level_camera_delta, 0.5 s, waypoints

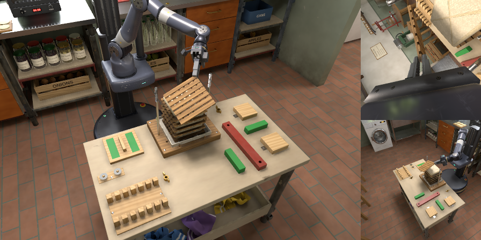R 76 695 997, -16 42 -89, 24 89 38, 10. Base. Camera 1055, 1 70 71, 100 -1 0

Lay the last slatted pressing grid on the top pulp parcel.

R499580596464515530491 B500500500
